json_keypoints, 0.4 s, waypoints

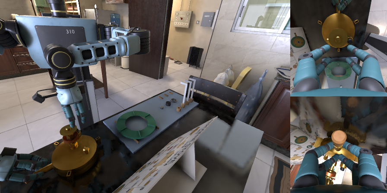R 493 -132 818, -5 78 -63, -88 -33 -34, 14, tips 18 -16 130, 19 15 130, -19 5 130, -19 -5 130. L 451 9 975, 0 0 -100, -96 -29 0, 40, tips 19 28 131, 19 -28 131, -19 -28 131, -19 28 131. Base. Camera 892 77 1302, -78 37 -51, 40 92 5
{"right": {"points": [499.7, -225.3, 893.1, 508.5, -126.2, 823.9, 478.2, -137.6, 812.3], "thumb": [18.0, -16.0, 130.2], "index": [18.6, 14.6, 130.3], "middle": [-18.6, 5.3, 130.1], "ring": [-18.6, -4.9, 130.3]}, "left": {"points": [450.9, 9.7, 1094.7, 422.8, 0.4, 974.7, 479.9, 18.0, 974.8], "thumb": [18.6, 28.1, 130.6], "index": [18.6, -27.9, 131.0], "middle": [-18.6, -28.1, 130.7], "ring": [-18.6, 27.8, 131.2]}, "base": [0.0, 0.0, 0.000]}

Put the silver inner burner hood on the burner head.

{"right": {"points": [500.2, -224.3, 894.0, 502.8, -127.9, 821.8, 485.2, -134.6, 815.1], "thumb": [19.2, -3.0, 125.1], "index": [19.6, -7.4, 119.3], "middle": [-18.6, -16.0, 117.9], "ring": [-18.6, 16.7, 117.9]}, "left": {"points": [408.6, 128.4, 1084.4, 396.5, 106.6, 964.8, 422.5, 143.4, 964.0], "thumb": [18.6, 24.0, 130.4], "index": [18.6, -20.4, 130.0], "middle": [-18.6, -22.0, 130.1], "ring": [-18.6, 19.5, 130.2]}, "base": [-0.1, -0.1, 0.000]}
